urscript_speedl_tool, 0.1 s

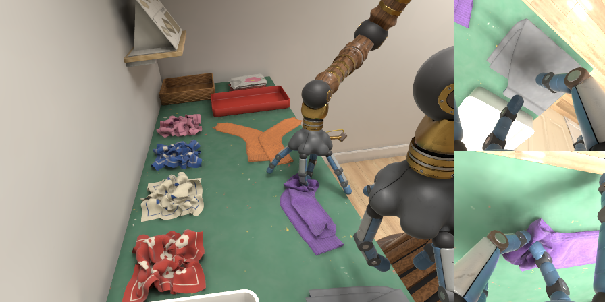R 193 621 778, -11 98 -17, -52 -20 -83, 1, tips 0 -11 180, 129 0 171, 1 10 178, -127 0 170. L 230 415 306, 0 100 0, 100 0 -3, 35, tips 0 28 179, 146 0 157, 0 -27 178, -143 0 160. Base. Camera 644, -5 52 85, 99 10 0

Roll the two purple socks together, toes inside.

speedl(in_tool([-0.003, 0.014, -0.030, 0.48, 0.03, 0.00]), a=5) # right
rq_move(255) # right
set_thumb([0.000, 0.000, 0.000]) # right
set_index([-0.014, 0.000, 0.008]) # right
set_middle([0.000, 0.000, 0.000]) # right
set_ring([0.022, 0.000, 0.015]) # right
speedl(in_tool([0.000, 0.000, 0.000, 0.00, 0.00, 0.00]), a=5) # left
rq_move(209) # left
set_thumb([0.000, 0.000, 0.000]) # left
set_index([0.000, 0.000, 0.000]) # left
set_middle([0.000, 0.000, 0.000]) # left
set_ring([0.000, 0.000, 0.000]) # left
set_base([0.000, 0.000, 0.00])
